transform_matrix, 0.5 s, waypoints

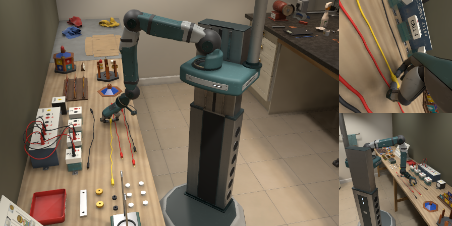R 253 -452 -2, -25 -33 -91, 79 -61 0, 6, tips 17 31 106, 18 61 107, 7 44 74. Base. Camera 1353 645 947, -72 -47 -50, -55 83 1
matrix: 0.558 0.793 -0.246 0.253 0.723 -0.609 -0.326 -0.452 -0.409 0.004 -0.913 -0.002; gripper: 0.006; thumb: 0.017 0.031 0.106; index: 0.018 0.061 0.107; middle: 0.007 0.044 0.074
base: 0.000 0.000 0.000

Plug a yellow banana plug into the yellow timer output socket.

matrix: 0.555 0.794 -0.249 0.252 0.725 -0.608 -0.323 -0.451 -0.407 -0.001 -0.913 -0.006; gripper: 0.000; thumb: 0.018 0.040 0.102; index: 0.020 0.050 0.103; middle: 0.007 0.044 0.073
